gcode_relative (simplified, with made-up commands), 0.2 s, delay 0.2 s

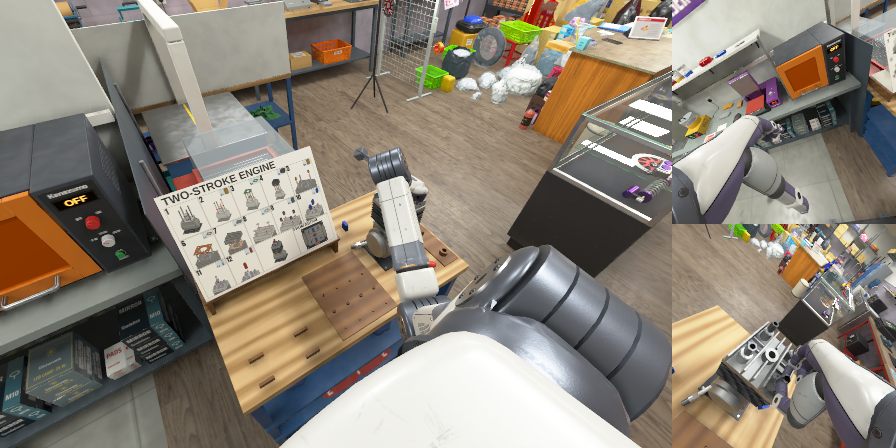R 415 -601 242, 1 0 -100, -4 -100 0, 1, tips 19 36 107, 18 59 108, 7 45 62, -10 41 56, -22 42 51. L 394 467 514, 0 -17 -98, -100 -1 0, 96, tips 15 12 123, 21 -106 124, 4 -106 125, -13 -107 122, -28 -104 102. Base. Head -44 47. Camera 106 -54 817, 49 -48 -73, -70 -72 0

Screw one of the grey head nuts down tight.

T1 G91 G1 X0.4 Y1.6 Z0.4 A0.0 B0.0 C-19.1 S0.0
